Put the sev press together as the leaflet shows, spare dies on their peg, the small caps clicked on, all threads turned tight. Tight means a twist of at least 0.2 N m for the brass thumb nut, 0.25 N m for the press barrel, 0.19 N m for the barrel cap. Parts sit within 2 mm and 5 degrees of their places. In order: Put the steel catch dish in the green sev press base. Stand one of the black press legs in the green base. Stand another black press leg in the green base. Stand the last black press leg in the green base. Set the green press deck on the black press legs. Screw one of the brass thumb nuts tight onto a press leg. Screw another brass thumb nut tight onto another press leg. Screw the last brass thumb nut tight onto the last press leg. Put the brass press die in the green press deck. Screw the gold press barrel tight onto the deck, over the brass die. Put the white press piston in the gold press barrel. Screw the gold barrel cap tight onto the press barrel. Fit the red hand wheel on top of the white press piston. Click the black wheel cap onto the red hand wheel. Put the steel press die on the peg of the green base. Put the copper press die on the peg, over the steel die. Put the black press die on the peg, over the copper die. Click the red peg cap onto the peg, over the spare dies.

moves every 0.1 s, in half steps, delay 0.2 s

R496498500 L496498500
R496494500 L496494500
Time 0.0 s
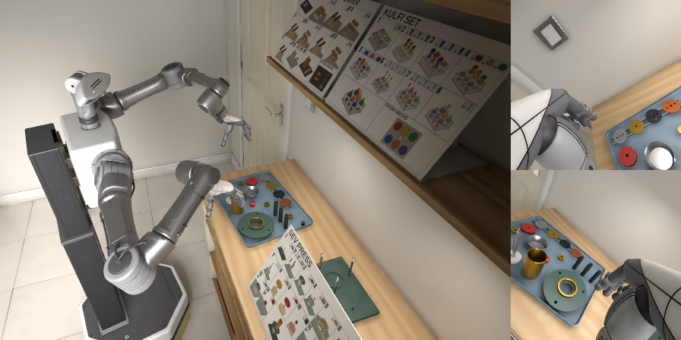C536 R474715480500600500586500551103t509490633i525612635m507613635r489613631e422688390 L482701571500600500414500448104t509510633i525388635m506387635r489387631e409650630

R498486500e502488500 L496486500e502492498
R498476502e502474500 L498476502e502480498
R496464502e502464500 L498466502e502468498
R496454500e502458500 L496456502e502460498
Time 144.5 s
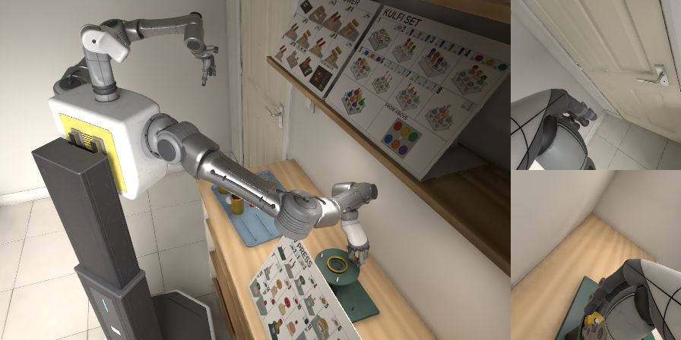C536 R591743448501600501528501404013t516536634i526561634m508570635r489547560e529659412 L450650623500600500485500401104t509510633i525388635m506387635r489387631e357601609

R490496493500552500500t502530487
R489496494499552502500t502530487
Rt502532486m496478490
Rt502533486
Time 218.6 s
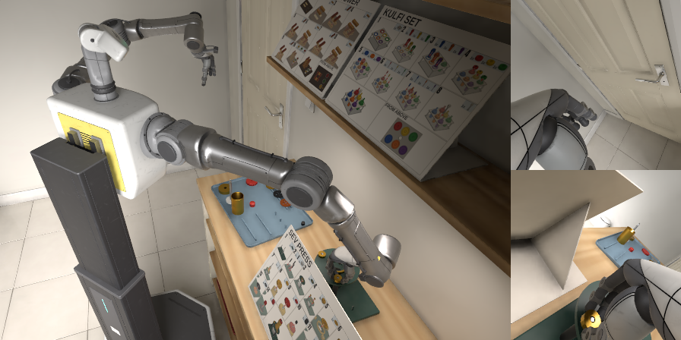C536 R572743427500600500437500577017t516533634i526567635m506566635r489546560e533630409 L450650623500600500485500401104t509510633i525388635m506387635r489387631e358600609

R494496499500528500500t502523492
Rt501523492
Rt501523492
Rt501517495i498492498m500494498
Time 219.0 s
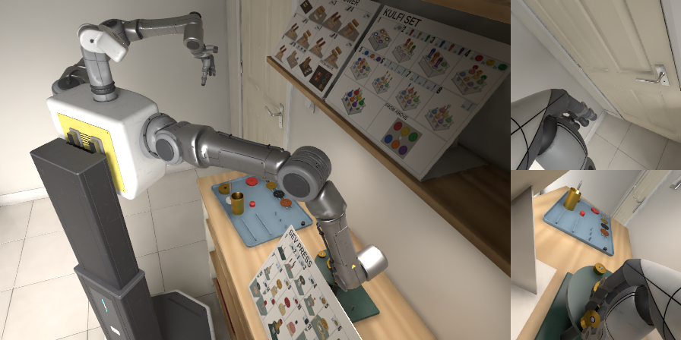C536 R573742427500600500482500598017t516533634i526567635m506566635r489546560e531622407 L449650623500600500485500401104t509510633i525388635m506387635r489387631e358601609

Rt500506499i499497499m500498499
R494496499500496500500t500499500i500500499m500500499
R494498499500494500500i500501500m500501500
R494498499500484500500t500500499
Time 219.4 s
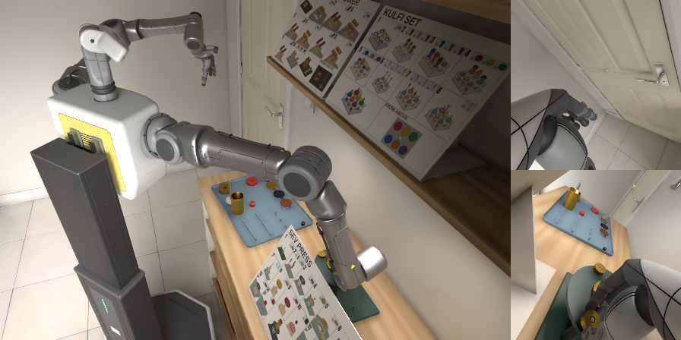C536 R572742427500600500482500598018t515532635i526567636m507566635r489546560e531621407 L449650623500600500485500401104t509510633i525388635m506387635r489387631e358600609

R496496500500450500500t500500499i500501500m500501500
R496494498500412500500t500498500i500503500m500503500
R498494499500392500500t499497500i500504500m500504500
R498496499499386502500t499497500
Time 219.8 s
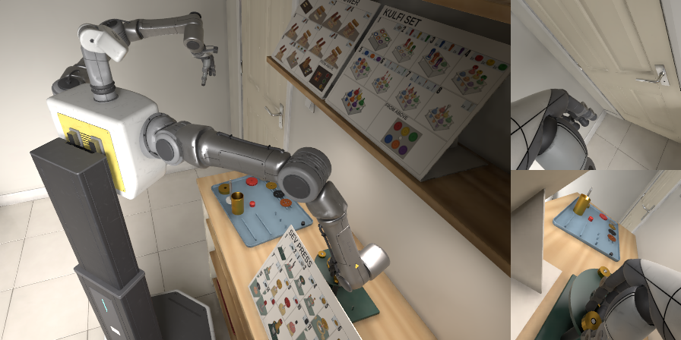C536 R572742427500600500466500594022t515529634i526568635m506568635r489546560e531624408 L449650623500600500485500401104t509510633i525388635m506387635r489387631e358600609

R498496499499386502500t500499500m500502500r500499503
R496496498497386501500t500501500r500499506
R496496498497386501500m500501500r500499506e523508551
R496494498497386501500r500499506
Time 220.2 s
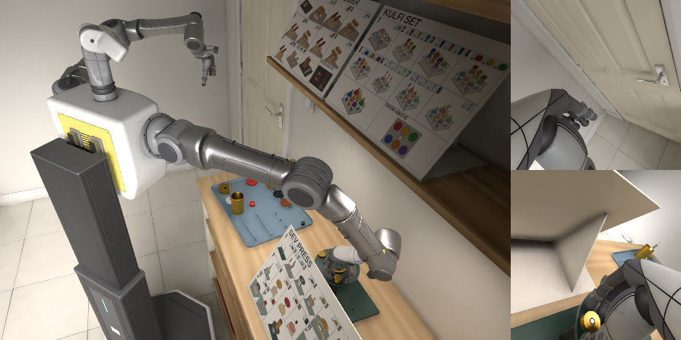C536 R572742427500600501410500543029t515527634i526572635m506571635r489546561e535634413 L450650623500600500485500401104t509510633i525388635m506387635r489387631e358601609

R497494501497386501500t500501500r500499505
R498496499497386501500r500499504
R498496499498386499500
R498498499500386500500
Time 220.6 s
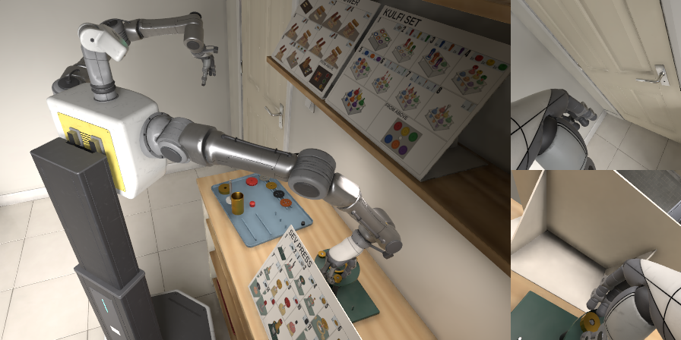C536 R572742426500600501406500465028t515528634i526572635m506572635r489544569e538631421 L449650623500600500485500401104t509510633i525388635m506387635r489387631e358600609

R497496501500386500500
R497496501498388499500
R497498501498386499500
R497500501498386499500
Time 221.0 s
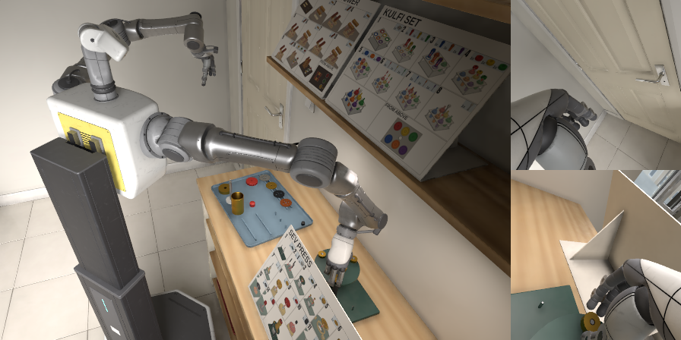C536 R572742426500600501461501408028t515528634i526572635m506572635r489544571e538624421 L449650623500600500485500401104t509510633i525388635m506387635r489387631e358600609

R497500501498386499500
R496500500500394500500
R495500502500432500500
R495498502501472498500
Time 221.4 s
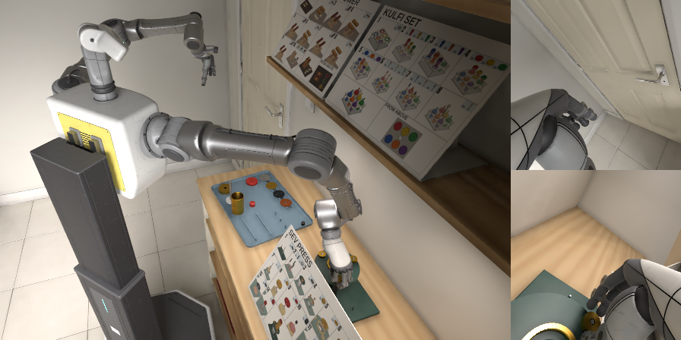C536 R572742426500600500539500408028t515528634i526572635m506572635r489544571e536616418 L449650623500600500485500401104t509510633i525388635m506387635r489387631e358600609

hold
Rr500500501
hold
hold
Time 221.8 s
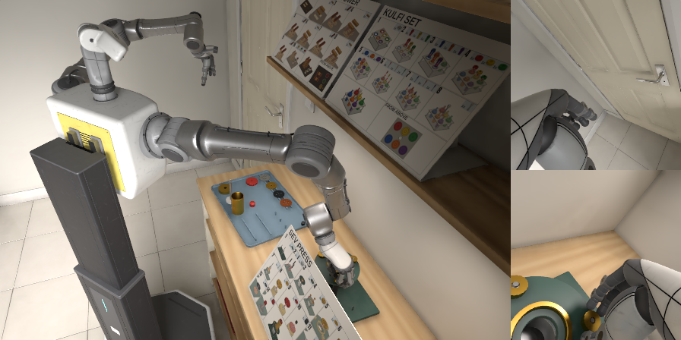C536 R572742426500600500565500424028t515528634i526572635m506572635r489544571e535614417 L449650623500600500485500401104t509510633i525388635m506387635r489387631e358600609

R496498498500502500500t501504500i500496500m500497500
R496498498500504500500t501506500i500495500m500495500
R496498498500504500500i500495500m500495500
R498498499500506500500t500500499i500495500m500495500
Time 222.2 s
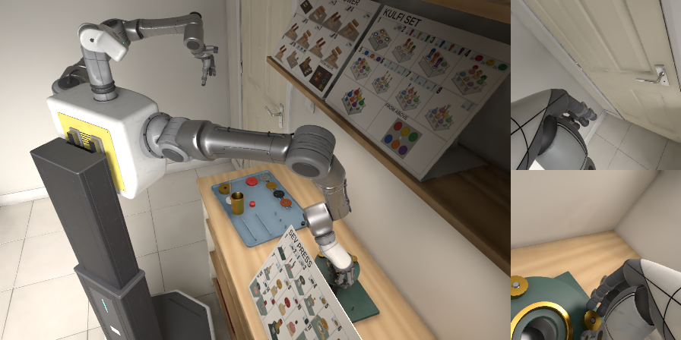C536 R572742426500600500564500423024t515530635i526571636m506571635r489544572e535614417 L449650623500600500485500401104t509510633i525388635m506387635r489387631e358600609

R498498499t501505498i500498499m500498499
R498498499500512500500t501514496i499495498m500495497r500500498
R496498498500548500500t502522494i498492497m500493496r500500497
R496496498500588500500t502524493i498491497m500491496r500500497
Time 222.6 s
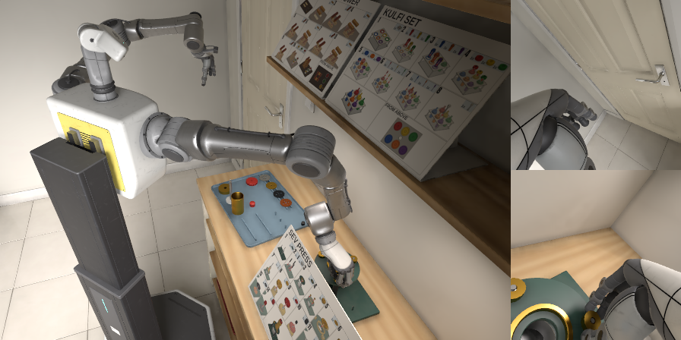C536 R572742426500600500562500421020t515531634i526567635m506568635r489544572e535614417 L449650623500600500485500401104t509510633i525388635m506387635r489387631e358600609

R498496499500608500500t502523493i498490497r500500497
R499496497500614500500t502522493r500500497
R497496496500614500500t502521493r500500497e515544524
R497496496500614500500t502521493r500500497
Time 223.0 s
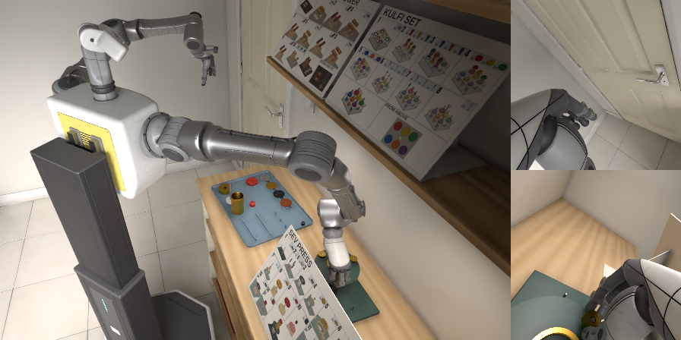C536 R572742427500600500506500400017t516533634i526567635m507567635r489544568e537619420 L449650623500600500485500401104t509510633i525388635m506387635r489387631e358600609

R497496496500614500500t502522493r500501497
R497496496500614500500t502521493r500501497
R496496495500612500500t502522493r500501497
R496496495500614500500t502521493
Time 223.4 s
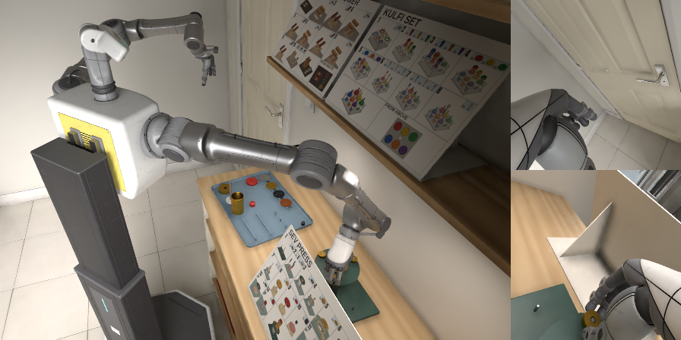C536 R572743427500600500432500427017t516533634i526567635m507567635r489544564e539627422 L450650623500600500485500401104t509510633i525388635m506387635r489387631e358600609

R495496497501614498500t502522493r500501498
R495496497501614498500t502522493
R495496497503614499500t502522493r499501499
R495496497503614499500t502522493
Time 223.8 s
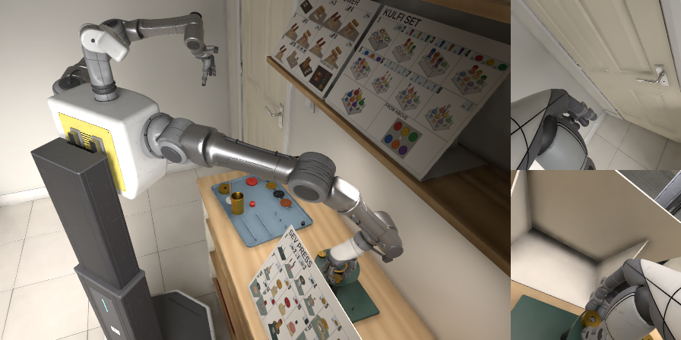C536 R572743427500600499400500498017t516533634i526567635m507567635r489546561e537634419 L450650623500600500485500401104t509510633i525388635m506387635r489387631e358600609

R495496497501614498500t502522493r500501500
R495496497501614498500t502522493
R494496499503614499500t502522493
R496496500503608499500t502522493
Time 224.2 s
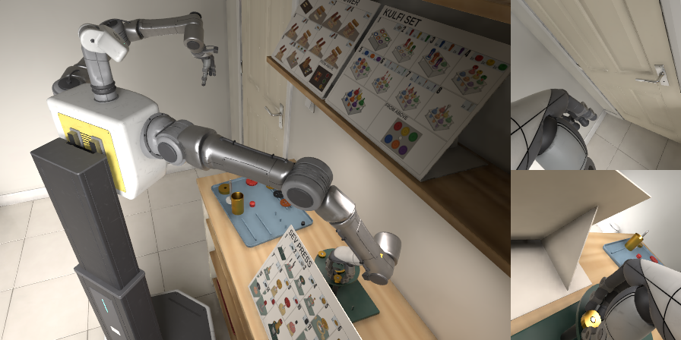C536 R572743427500600499429500571017t516533634i526567635m507567635r489547560e534632411 L449650623500600500485500401104t509510633i525388635m506387635r489387631e358600609

R495496497500570500500t502522493
Rt502522493
Rt502521493
R496496500501502498500t501521493
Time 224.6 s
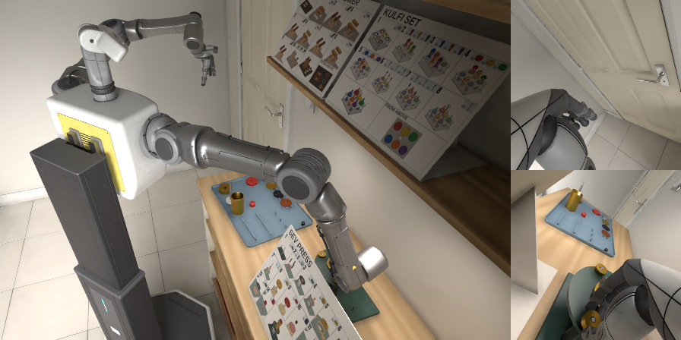C536 R572743426499600500482500598017t516533634i526567635m507567635r489547560e531622406 L449650623500600500485500401104t509510633i525388635m506387635r489387631e358601609

Rt501521493
Rt501519494i498491497m500493498
Rt501515495i499493498m500494498
R496496500500498500500t500505499i500497499m500498499
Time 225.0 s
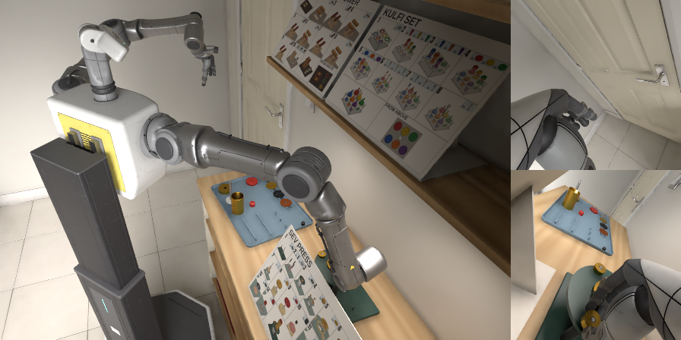C536 R572743427500600500483500599017t516533634i526567635m507567635r489547560e530622406 L449650623500600500485500401104t509510633i525388635m506387635r489387631e358600609

R496496500500496500500t500499500i500501500m500500499
R494496499500492500500m500501500
R494496499500484500500m500501500
R496494500500450500500t500500499i500501500m500501500e511532513
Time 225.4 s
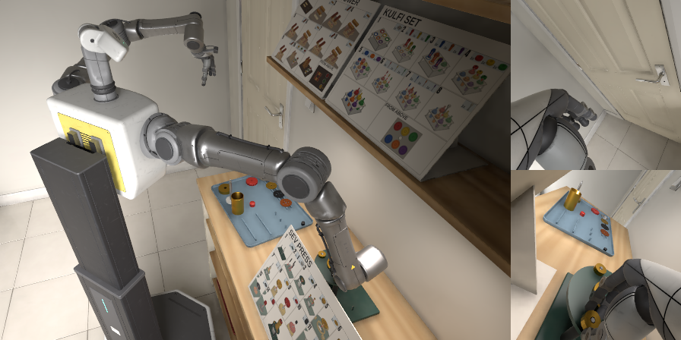C536 R572742427500600500481500598020t515531635i526568635m507568635r489547560e530622406 L449650623500600500485500401104t509510633i525388635m506387635r489387631e358600609

R497494501500412500500t500498500i500503500m500503500
R499494502500390500500t500497500i500504500m500503500
R498496499499386502500m500502500
R498496499497386501500
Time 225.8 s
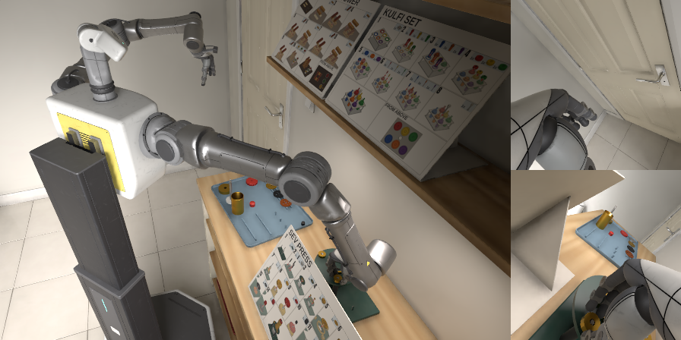C536 R572742427501600501442500581025t515529634i526570635m507571635r489547560e532626408 L449650623500600500485500401104t509510633i525388635m506387635r489387631e358600609

R496496498497388501500r500498505
R496496498497388501500t500501500m500501500
R496496498497388501500r500499506
R497496501497386501500r500499506
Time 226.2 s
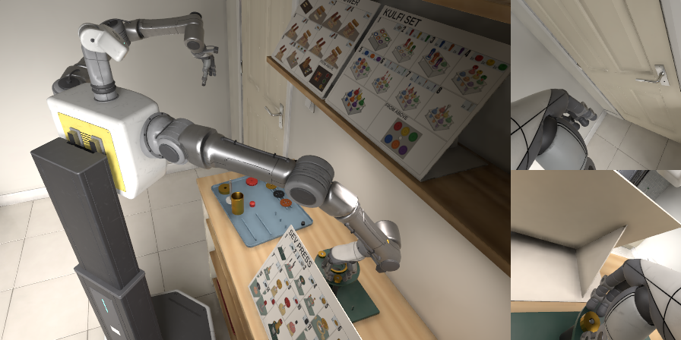C536 R572742426501600501401500514028t515528634i526572635m507572635r489546563e536634415 L450650623500600500485500401104t509510633i525388635m506387635r489387631e358600609

R498496499497386501500
R498496499497386501500r500499503
R497498501499386502500
R497496501500386500500
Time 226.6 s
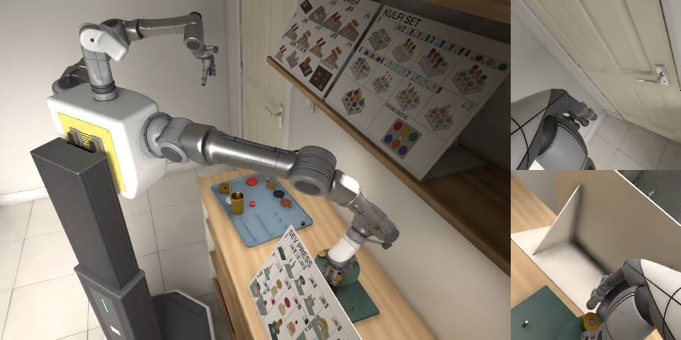C536 R572742426500600500421500439028t515528634i526572635m507573635r489544570e538630421 L449650623500600500485500401104t509510633i525388635m506387635r489387631e358600609

R496496500498386499500
R498498499498386499500r500500501
R497500501500386500500
R497500501500386500500
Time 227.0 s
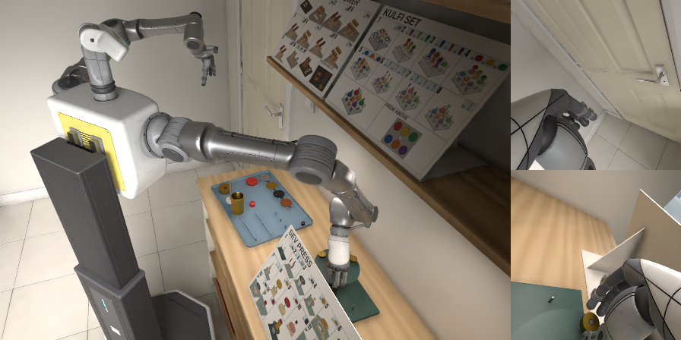C536 R572742426500600500490500401028t515528634i526572635m507573635r489544570e537622420 L449650623500600500485500401104t509510633i525388635m506387635r489387631e358600609

R495500502501394498500
R495500502501432498500
hold
R497498501500496500500
